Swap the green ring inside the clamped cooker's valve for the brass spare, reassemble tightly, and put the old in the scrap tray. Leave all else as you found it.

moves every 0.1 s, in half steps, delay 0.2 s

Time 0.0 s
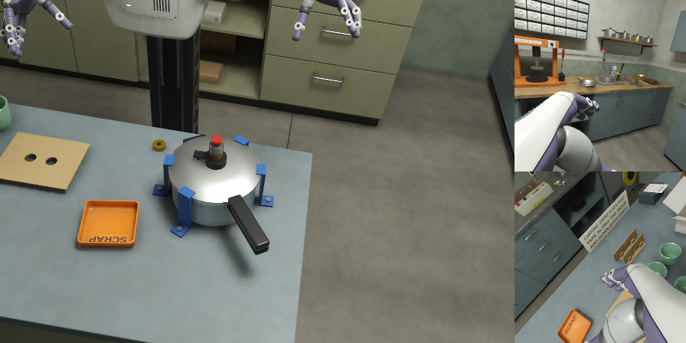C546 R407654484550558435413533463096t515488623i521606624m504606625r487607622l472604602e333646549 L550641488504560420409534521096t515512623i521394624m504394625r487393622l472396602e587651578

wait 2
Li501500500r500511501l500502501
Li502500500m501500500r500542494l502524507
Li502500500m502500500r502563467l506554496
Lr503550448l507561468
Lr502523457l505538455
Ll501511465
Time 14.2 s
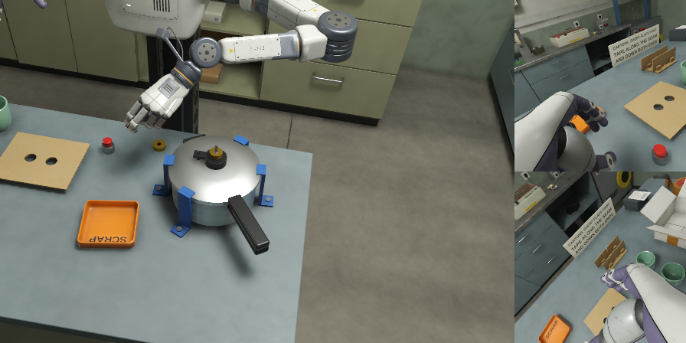C546 R390654502550558435413533463096t515488623i521606624m504606625r487607622l472604602e318651569 L455707484455589501548523584036t515479624i524428625m506428625r491460565l479461560e568666532

L533478480490538492500
L533480480490538492500
L534480482490540492500
L532480483491540493500
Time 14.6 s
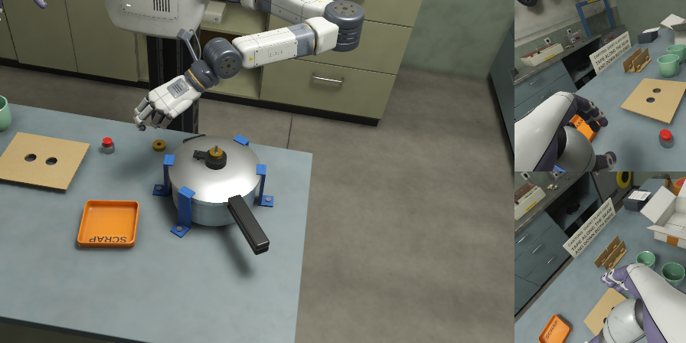C546 R390654502550558435413533463096t515488623i521606624m504606625r487607622l472604602e318651569 L462702480461592506570525567036t515479624i524428625m506428625r491460565l479461560e570663534

L532480483491540493500
L532480483490540492500e486500485
L532482483490540492500
L534482482490540492500
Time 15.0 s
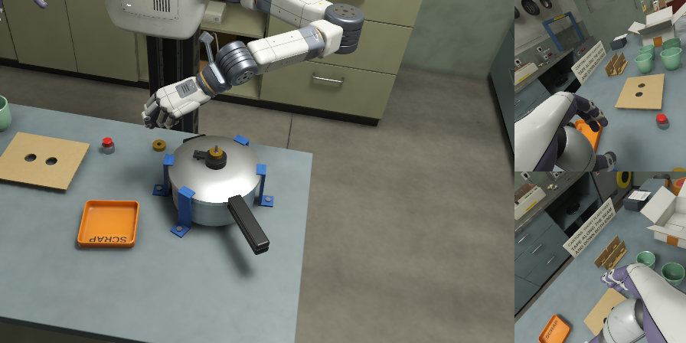C546 R390654502550558435413533463096t515488623i521606624m504606625r487607622l472604602e318651569 L469698477468594510587525543036t515479624i524428625m506428625r491460565l479461560e568665532

L534484482490540492500
L535484481490538492500
L533484480490538492500
L533484480490538492500
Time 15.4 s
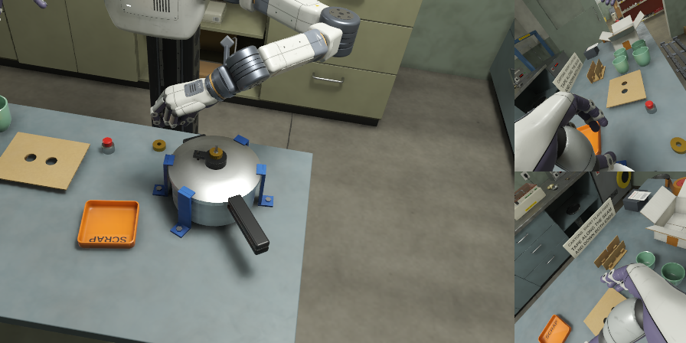C546 R390654502550558435413533463096t515488623i521606624m504606625r487607622l472604602e318651569 L476694473476597511596522516036t515479624i524428625m506428625r491460565l479461560e564665528

L534486482492538491500e471486475
L535486481492538491500e468484475
L535486481490538492500e468484475
L535490481490540492500e463488473
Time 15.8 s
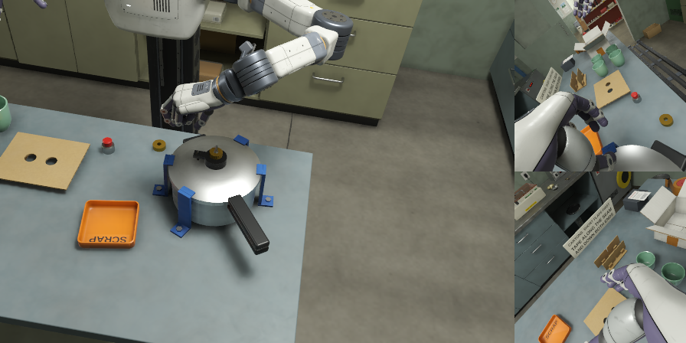C546 R390654501550558435413533463096t515488623i521606624m504606625r487607622l472604602e318651569 L484691469485598510598517488036t515479624i524428625m506428625r491460565l479461560e558663523

L535490481490538492500e463486473
L535494481492538491500e463488478
L535494481490538492500e466484478
L535506484490536492500e469490479
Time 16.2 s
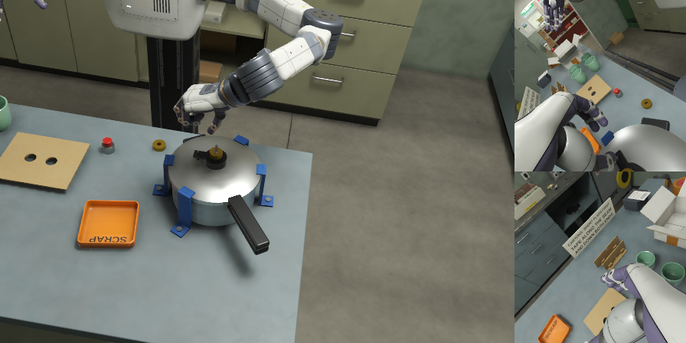C546 R390654502550558435413533463096t515488623i521606624m504606625r487607622l472604602e319651569 L491689465492599506591510460036t515479624i524428625m506428625r491460565l479461560e551660518

L531514486493534492500e471494483
L520522490494528494500
L509524495495520496500
L502516499
